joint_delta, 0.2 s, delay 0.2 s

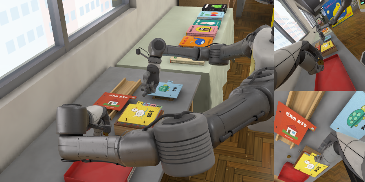R joints 34 51 -24 89 -90 85 -60, 596 -191 97, 5 95 -32, -3 -32 -95, 10, tips 16 32 134, 16 69 136, 7 47 80, -11 44 71. L joints 74 89 -91 95 -18 57 89, 554 315 213, 0 -31 -95, -17 94 -30, 16, tips 16 -33 134, 26 -65 135, 7 -65 134, -11 -47 60. Torso joints 652. Base. Camera 139 1069 816, 32 -82 -47, -94 -34 -5

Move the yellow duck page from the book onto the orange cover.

R462452513459520471409501t500500500i500501500m500500500r500500500 L501501500500500501501485t497485496i498508497m500505497r500501500 T499 B500500500
